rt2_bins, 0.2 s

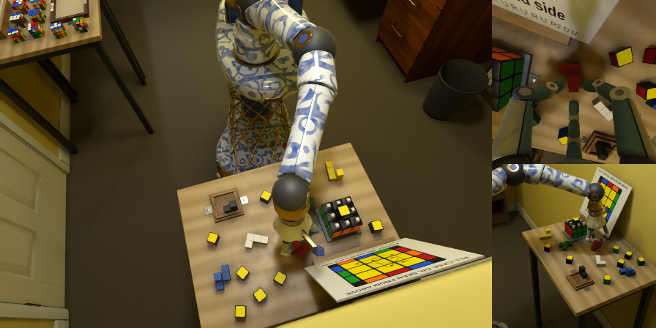R 698 27 59, 11 6 -99, 1 -100 -6, 34, tips 0 -26 146, 22 12 147, -22 12 147. Camera 899 -56 879, -47 -2 -88, 9 99 -7

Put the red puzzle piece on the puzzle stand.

0 128 128 117 128 127 127 193 128 128 128 128 128 128 128 128 128
